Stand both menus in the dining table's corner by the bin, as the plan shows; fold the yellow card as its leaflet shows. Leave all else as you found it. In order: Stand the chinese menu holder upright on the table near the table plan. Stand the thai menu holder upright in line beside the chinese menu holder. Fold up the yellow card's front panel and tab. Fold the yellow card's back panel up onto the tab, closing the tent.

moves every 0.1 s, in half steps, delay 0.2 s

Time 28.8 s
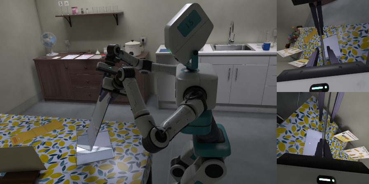C523 R440620527470585457414457474004e505602601 L447618506450569553586543526035e507623422

L500500500500500500500
hold
hold
hold
R501498498500500500521
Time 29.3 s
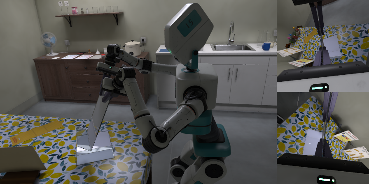C523 R440620527470585457414457474004e505602601 L447618506450568553586543526004e507623422

hold
hold
hold
hold
hold
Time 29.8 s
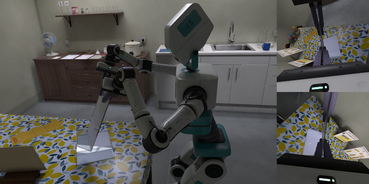C523 R440619527470585457414457474017e505602601 L447619506450569553587542526004e507624422

R509476513500500500517
R526432534
R535406547500500500512 L496498493502498501500
R534410543 L488502484502492499500
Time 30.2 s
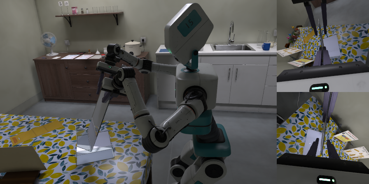C523 R441618528470585457414457474043e505601602 L447619506450569553587542526004e507623422

R523438529502500499500 L467512462508482494500
R511474513 L442522434516468486500
L428528416521460483500
L423530412521458483500
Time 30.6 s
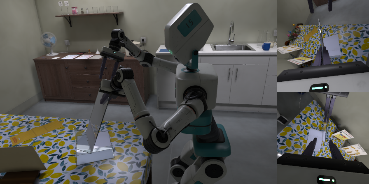C523 R447600537470585458414457474055e508591605 L444620502449569551586539533004e509624421

R500500500 L425530413521456483500
L425530413519456483500
L425530413519458483500
L425530413522458481500
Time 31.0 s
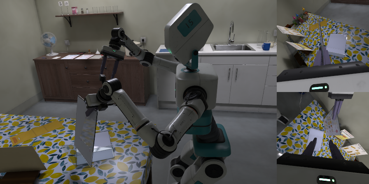C523 R447599537470586458414457474055e508590605 L427627483444569546575519564004e514626417

L425530413522456481500
L425530413519456483500
L426530415519458483500
L426528415521458483500
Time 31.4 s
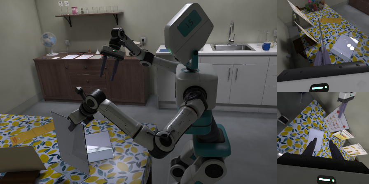C523 R447599537470586458414457473055e508590605 L411634464441571539552496585004e511627419

L444522434516466488500
L473508470507482496500
hold
hold
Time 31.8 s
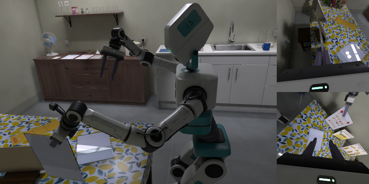C523 R447599537470586458414457473055e508590605 L395642445441574531522477595004e503625427

hold
hold
hold
L499494502
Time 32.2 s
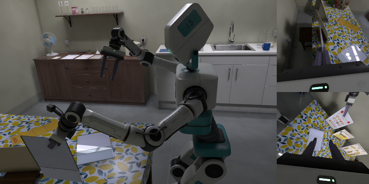C523 R447599537470586458414457473055e508590605 L395641445440574531521478595004e503625427

L499494502
hold
hold
hold
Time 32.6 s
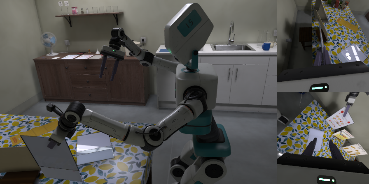C523 R447599537470586458414457473055e508590605 L395641446440574531521478595004e503625427

L501498498
L494512490
L490528483
L494530486
L498522493499500502526
L501508498
